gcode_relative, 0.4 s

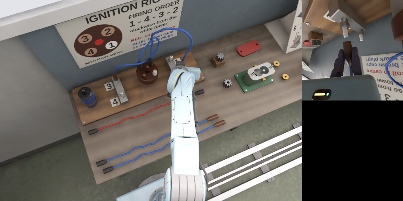R 551 -241 130, 62 -33 -71, 47 88 0, 18. Base. Camera 190 44 939, 31 -15 -94, -38 -92 2

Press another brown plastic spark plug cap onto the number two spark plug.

G91 G1 X0.6 Y-0.4 Z-6.8 A-0.3 B-0.9 C0.0 S0.0
